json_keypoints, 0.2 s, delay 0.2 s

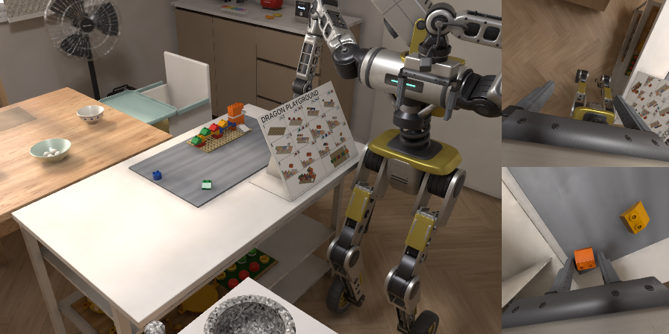R -38 -466 27, 0 0 -100, -24 -97 0, 43. L 309 147 446, 0 0 -100, 0 -100 0, 110. Base. Camera 1360 556 924, -63 -58 -52, -67 74 -1
{"right": {"points": [-37.6, -466.0, 146.8, -30.2, -435.4, 26.7, -45.3, -497.0, 26.8]}, "left": {"points": [308.5, 146.7, 565.6, 308.5, 81.6, 445.7, 308.5, 211.6, 445.5]}, "base": [0.0, 0.0, 0.000]}

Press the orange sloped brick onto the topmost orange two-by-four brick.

{"right": {"points": [-37.0, -467.9, 149.2, -34.7, -458.4, 29.2, -39.7, -477.8, 29.2]}}
